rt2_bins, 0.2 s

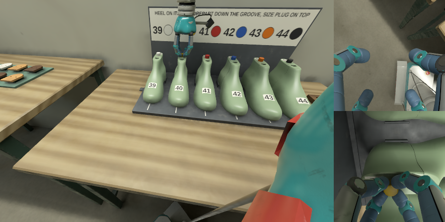R 507 -455 143, 1 -1 -100, 8 100 -1, 10, tips 0 -10 123, 12 0 122, 0 14 123, -11 0 123. L 383 326 224, 31 0 -95, 71 -66 23, 65, tips 0 39 123, 39 0 123, 0 -39 123, -39 0 123. Base. Head -40 43. Camera 138 -53 312, 56 -47 -68, -65 -76 0

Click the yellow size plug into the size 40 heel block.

0 128 128 125 128 128 128 255 128 128 128 128 128 127 128 128 127 128 128 127 128 128 128 128 128 128 123 128 128 128 128 128 128 128 128 128 128 128 128 128 128 128 128 128
